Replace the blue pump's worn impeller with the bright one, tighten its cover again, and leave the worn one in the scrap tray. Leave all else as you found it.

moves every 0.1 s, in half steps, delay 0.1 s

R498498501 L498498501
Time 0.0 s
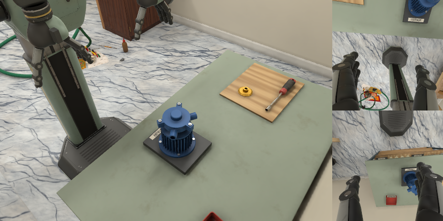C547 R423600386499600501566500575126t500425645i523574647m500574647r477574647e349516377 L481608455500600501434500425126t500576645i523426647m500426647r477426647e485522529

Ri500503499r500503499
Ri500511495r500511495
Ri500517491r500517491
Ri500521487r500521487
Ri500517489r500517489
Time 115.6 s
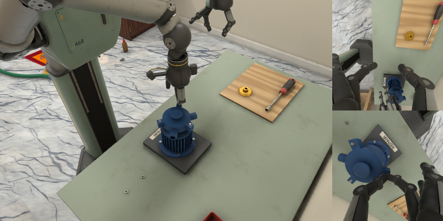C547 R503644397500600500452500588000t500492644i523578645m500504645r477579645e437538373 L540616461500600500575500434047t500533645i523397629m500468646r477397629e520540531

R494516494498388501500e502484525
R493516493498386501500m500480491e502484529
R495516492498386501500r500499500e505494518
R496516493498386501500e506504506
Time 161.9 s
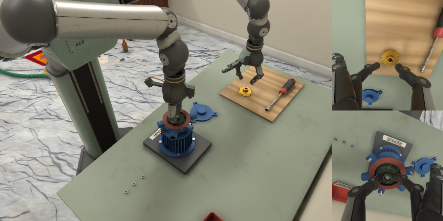C547 R500647382500600499530501595018t500481644i523593637m500517646r477593637e434550358 L575669451500600500575500434034t500527645i523401632m500475647r477401632e540570511

Ri500494504r500493504
Ri500493504r500493504
R497496499i500493504r500493504
R497486499r500493504
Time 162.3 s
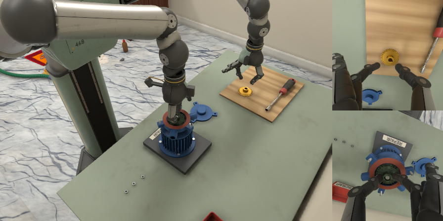C547 R500647382500600499530501595018t500481644i523585642m500517646r477584642e434550358 L575669451500600500575500434034t500527645i523401632m500475647r477401632e540570511

R497474499t500517493i500496502m500474488r500493503
R497466502t500511496i500496502m500483493r500494503
R497454499t500513496m500480492r500497501
R498440494t500511496i500497501m500483493
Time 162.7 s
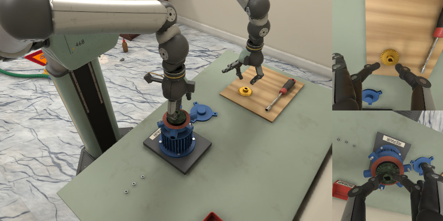C547 R500639382500600500530501595018t500481645i523579645m500517646r477577645e433547358 L575669451500600500575500434034t500527645i523401632m500475647r477401632e540570511

R506446465498506497500t500513495m500480491e487474509
R516470428493512493500t500516494m500477490e487488499
R521492403492516491500t500518493m500474488e492504488
R525500391491520489500t500520492m500471486e496512486
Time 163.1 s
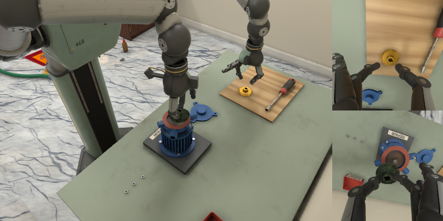C547 R504634369504600496537503593018t500481645i523578645m500517646r477577645e429543358 L575669451500600500575500434034t500527645i523401632m500475647r477401632e540570511

R525502391490520488500t500520491m500470485e499514487
R526502393490518488500
R524500394491518487500
R523500392491520487500
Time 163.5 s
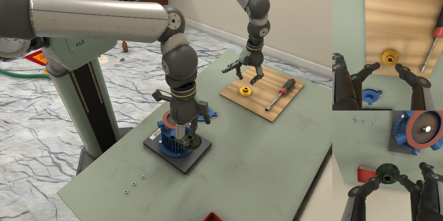C547 R511635342512598487552504585017t500482645i523578645m500517646r477577645e429547354 L575669451500600500575500434034t500527645i523401632m500475647r477401632e540570511

R524502389491520487500
R528502392491518487500
R526502393491518487500
R524500394490518485500
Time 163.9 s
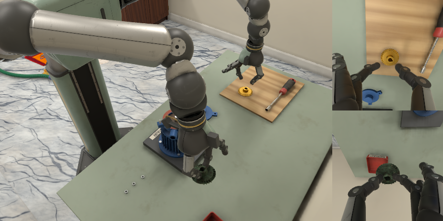C547 R517636321518597481563504578017t500482645i523578645m500517646r477577645e431553352 L575669451500600500575500434034t500527645i523401632m500475647r477401632e540570511

R524508397492518484500e531560492
R522524400493518485500e536574496
R516556421495514489500
R512584452496508493500
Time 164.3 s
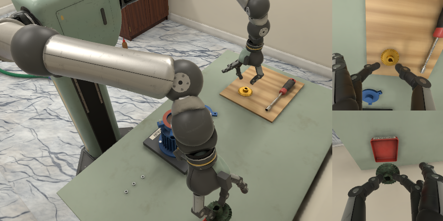C547 R522642300524594474573501569017t500482645i523578645m500517646r477577645e437566351 L575669451500600500575500434034t500527645i523401632m500475647r477401632e540570511

R504596481497502495500
R500592496
R497576502
R496552505
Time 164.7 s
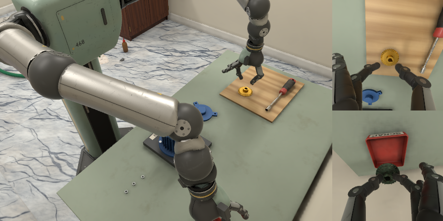C547 R523662296525593473573500568017t500482645i523578645m500517646r477577645e438578349 L575669451500600500575500434034t500527645i523401632m500475647r477401632e540570511

R496530505
hold
R497500502
hold
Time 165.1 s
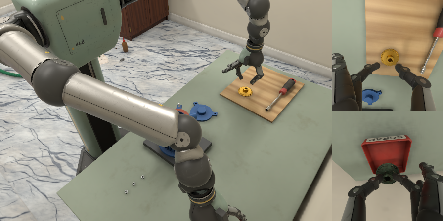C547 R523666297525593472573500568017t500482645i523578645m500517646r477577645e439581349 L575669451500600500575500434034t500527645i523401632m500475647r477401632e540570511

R494498502
hold
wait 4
R495496503
hold
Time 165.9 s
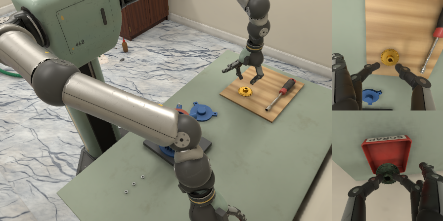C547 R523666297525593472573500568017t500482645i523578645m500517646r477577645e438581349 L575669451500600500575500434034t500527645i523401632m500475647r477401632e540570511

hold
R494500502
R494514506503502501500
R493528512505502504500
R493536512
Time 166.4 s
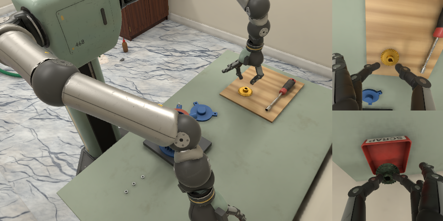C547 R523668298525593474574500568017t500482645i523578645m500517646r477577645e440583350 L575669451500600500575500434034t500527645i523401632m500475647r477401632e540570511

R494536506501500502500
R495534503
R495532503
R494526502
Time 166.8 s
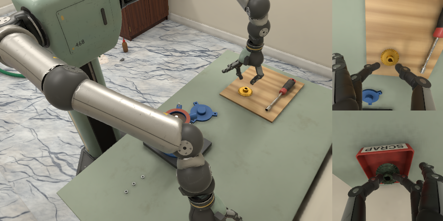C547 R523676299523594475574500568017t500482645i523578645m500517646r477577645e441588351 L575669451500600500575500434034t500527645i523401632m500475647r477401632e540570511

R496516500
R496512500
R494510502
R494504502
